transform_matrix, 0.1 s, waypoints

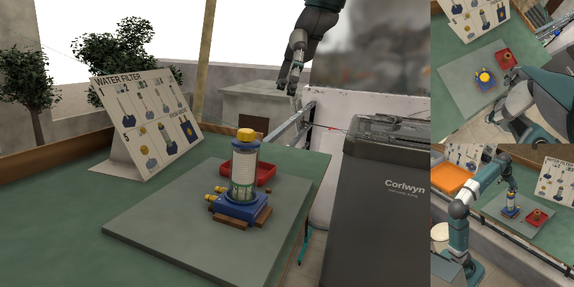R 509 -28 286, 9 57 -81, 21 -81 -55, 58, tips 15 0 124, 24 72 96, 4 74 99. Base. Camera 477 495 351, 28 -90 -32, -95 -31 4
matrix: 0.974 0.209 0.087 0.509 0.122 -0.809 0.575 -0.028 0.190 -0.549 -0.814 0.286; gripper: 0.058; thumb: 0.015 0.000 0.124; index: 0.024 0.072 0.096; middle: 0.004 0.074 0.099
base: 0.000 0.000 0.000

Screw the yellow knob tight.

done
